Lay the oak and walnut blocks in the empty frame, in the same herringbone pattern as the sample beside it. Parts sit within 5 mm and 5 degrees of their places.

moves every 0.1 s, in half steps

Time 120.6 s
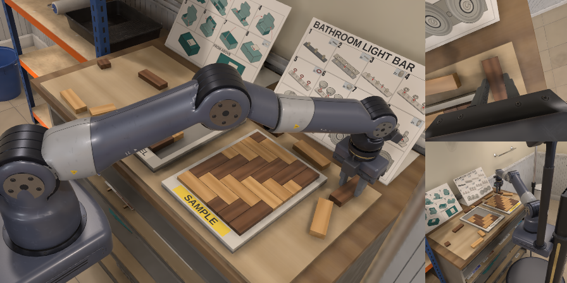C540 R600677429510599509565500424034e512599406

R496482499
R496464499
R489450501
R478448505
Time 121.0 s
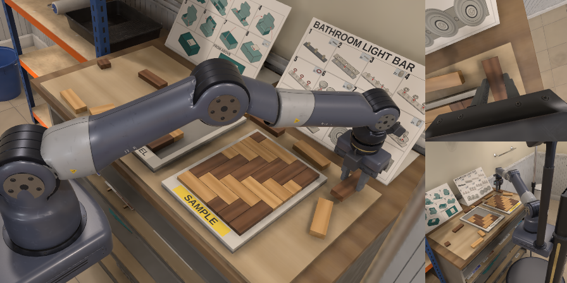C540 R599671429510599509565500424034e511596406

R454458511502500500500
R428472517
R406484522501498502500
R390492526503498505500
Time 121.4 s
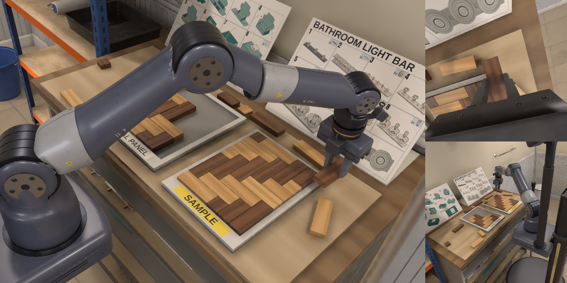C540 R585664433510599510566501425034e501578407

R386498525503498505500
R384500526
R386498527503498503500
R386498527
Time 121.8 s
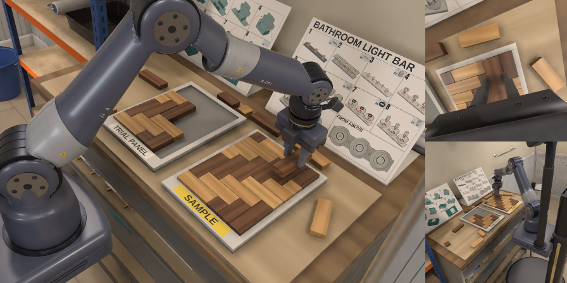C540 R561664439508599512566504425034e486563408

R384498524503498505500
R386500525
R388500527503498505500
R386498527
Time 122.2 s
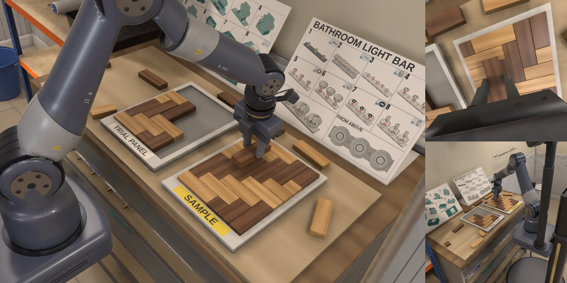C540 R536664445505599514567507426034e472553408

R388498525503498503500
R386498527503498503500
R388500525503498505500
R390500526
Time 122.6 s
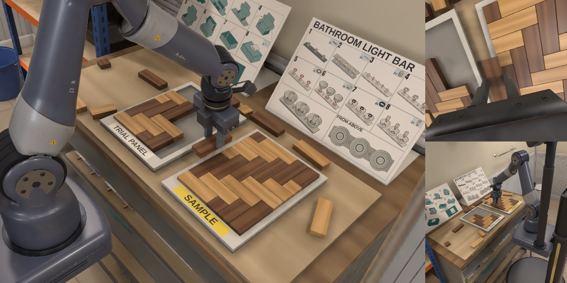C540 R515663450504599515568509427034e458547408

R399506524503498503500
R410512521503498503500
R436512515
R461508509
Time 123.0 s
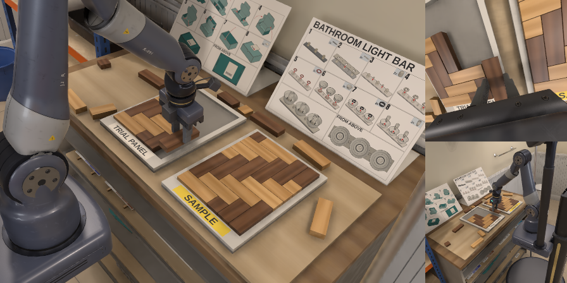C540 R493665456502599517568511428034e449544407

R483504502
hold
hold
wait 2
R500500500
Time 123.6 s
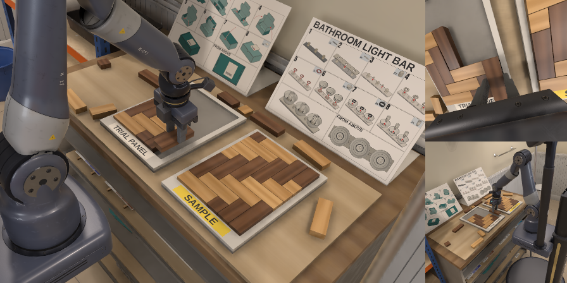C540 R491666456502599517568511428034e449544407

R502500500
R502500499
R502500499
hold
hold
